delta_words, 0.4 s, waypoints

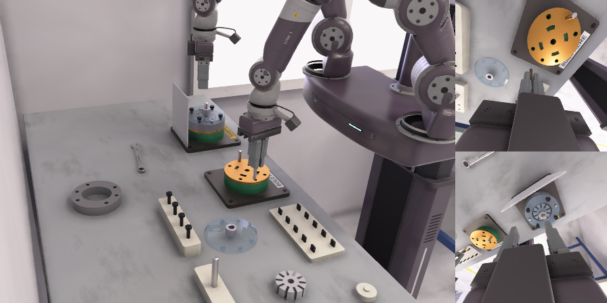R -46 474 1308, 0 100 0, -8 0 100, 56. L 100 557 992, -1 100 -1, 78 2 62, 7. Base. Camera 1527, 3 47 88, 100 -6 0

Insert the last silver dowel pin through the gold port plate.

R right 0 tipaway 0 L right 5 down 14 away 34 tipaway 1 close 7 B500500500
